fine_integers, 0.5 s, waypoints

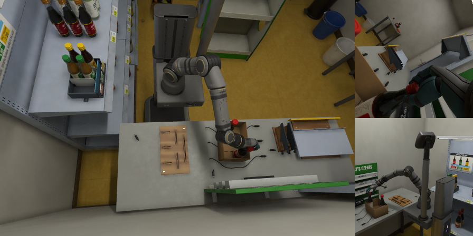R 487 353 190, 23 37 -90, 1 93 38, 24, tips 12 20 105, 18 56 106, 3 58 107. Base. Camera 650 -109 1098, -34 11 -93, 7 99 9
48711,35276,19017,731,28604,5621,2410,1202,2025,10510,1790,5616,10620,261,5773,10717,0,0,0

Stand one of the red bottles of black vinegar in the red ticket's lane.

48690,35271,20746,866,28605,5572,943,1137,3979,10021,1775,4928,10502,336,4779,10420,-5,0,0
